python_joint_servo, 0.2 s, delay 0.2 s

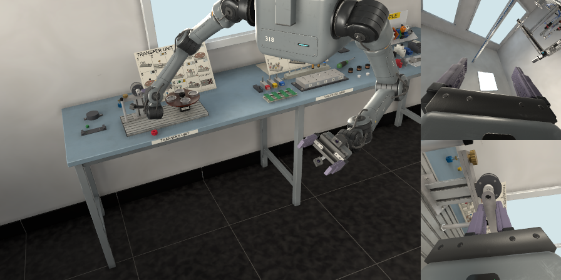R joints -11 58 -23 64 -35 -104 -103, 137 -777 997, -51 -86 0, 4 -2 100, 23. L joints -37 9 6 126 0 17 36, 422 290 1199, 96 -6 28, 18 90 -40, 94. Torso joints 617. Base. Camera 1270 688 1871, -61 -57 -55, -64 77 -9
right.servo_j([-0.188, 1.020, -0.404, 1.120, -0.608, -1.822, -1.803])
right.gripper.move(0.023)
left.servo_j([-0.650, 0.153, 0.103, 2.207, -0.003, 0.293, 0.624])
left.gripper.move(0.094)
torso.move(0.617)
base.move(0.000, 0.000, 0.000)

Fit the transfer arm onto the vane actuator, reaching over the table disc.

right.servo_j([-0.186, 1.025, -0.408, 1.109, -0.609, -1.810, -1.804])
right.gripper.move(0.000)
